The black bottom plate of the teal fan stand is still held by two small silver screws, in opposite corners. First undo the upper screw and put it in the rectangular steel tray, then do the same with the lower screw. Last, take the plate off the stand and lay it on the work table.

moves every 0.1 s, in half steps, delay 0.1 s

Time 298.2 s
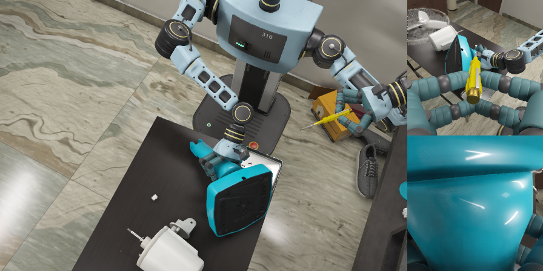C562 R524770356468554422417444496046t519467617i519530615m481527613r481473613e489723452 L592703373414547480475494597006t519510607i519488607m481495608r481505608e657747407

Rt500488510m500516512r500484512 Li497519482
Ri500504504 Li497519482
Rt500504500 Li497519482
Rt500503500i500488501m500490501r500510501 Li497519482
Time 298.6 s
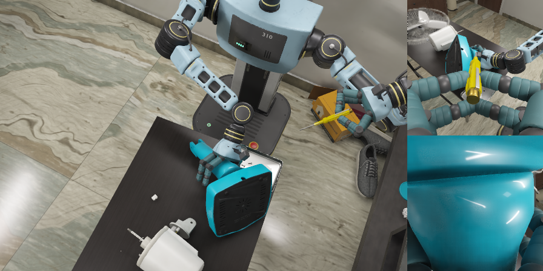C562 R524770356468554422417445496086t519448632i519550631m481551631r481449631e489723452 L592703373414547480475494597006t519510607i519488607m481495608r481505608e657747407

Rt500503500i500486500m500489501r500511501 Li497519482
Rt500504500i500487500m500489500r500511500 Li497519482
Rt500505500i500491497m500492500r500508500 Li497519482
Rt500505500i500494495m500494500r500506500 Li497519482
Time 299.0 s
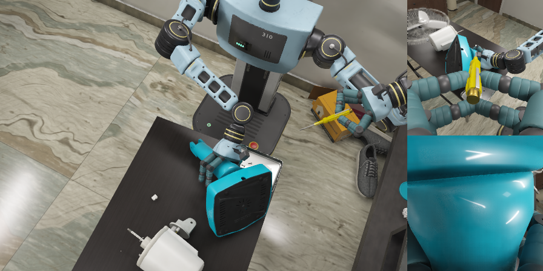C562 R524770356468554422417445496069t519452632i519537631m481540631r481459632e489723453 L592703373414547480475494597006t519510607i519488607m481495608r481505608e657747407

Rt500505500i500496494m500495500r500505500 Li497519482
Rt500504500i500497493m500496498r500504499 Li497519482
Rt500502500i500500494m500498496r500502497 Li497519482
R503492509i500502495m500501495r500499496 Li497519482
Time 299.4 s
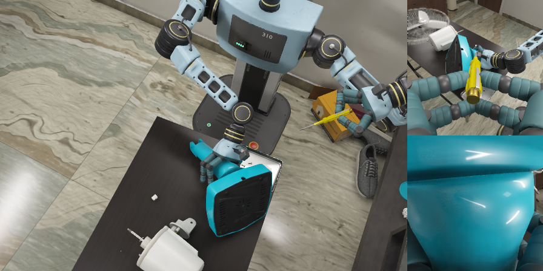C562 R524770356468554422417445496057t519458632i519531624m481535631r481465631e489723453 L592703373414547480475494597006t519510607i519488607m481495608r481505608e657747407

R509480526t500499500i500503496m500503496r500497496 Li497519482
R520464550t500495500i500505500m500506499r500493499 Li497519482
R530448576t500493499i500517510m500514504r500486503 Li497519482
R539434596e486446526 Li497519482
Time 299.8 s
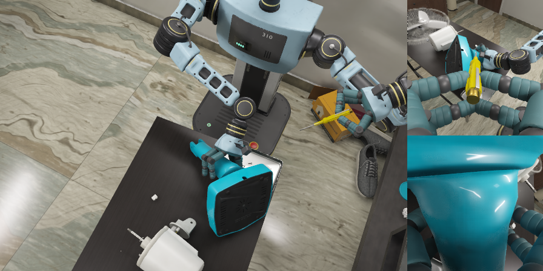C562 R526767360468554422417445496064t519455632i519535621m481538627r481461628e488721453 L592703373414547480475494597006t519510607i519488607m481495608r481505608e657747407

R540426607e490438531 Li497519482
R538432599m500504501 Li497519482
R525454570i500501501 Li497519482
R514476538 Li497519482
